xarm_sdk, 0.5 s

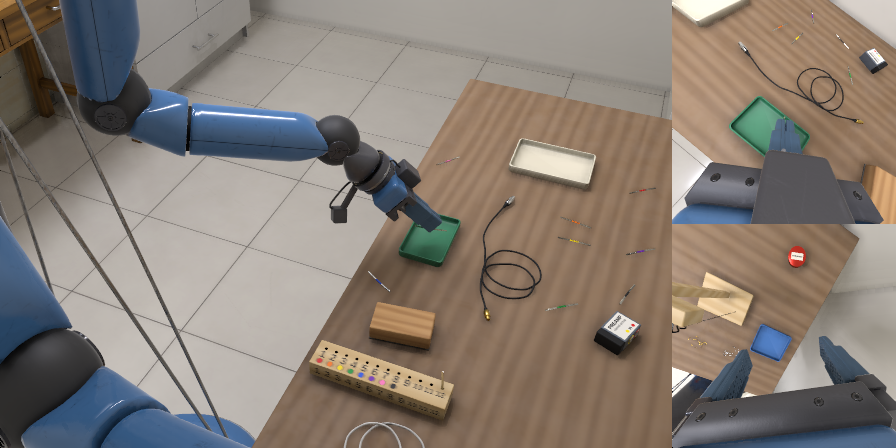R 552 -392 197, 8 -3 -100, 46 -88 6, 94. L 484 354 56, 68 18 -71, 33 -94 8, 1. Camera 553 -555 815, -19 74 -65, 97 25 0
right.set_servo_cartesian([551.6, -391.8, 197.2, 176.5, -3.6, 27.8])
right.set_gripper_position(850)
left.set_servo_cartesian([484.2, 353.7, 56.1, 173.3, -44.5, 24.2])
left.set_gripper_position(7)

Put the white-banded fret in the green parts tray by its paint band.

right.set_servo_cartesian([551.9, -391.9, 197.0, 176.5, -3.6, 27.8])
left.set_servo_cartesian([483.4, 366.8, 29.2, 179.7, -45.8, 19.5])
left.set_gripper_position(0)
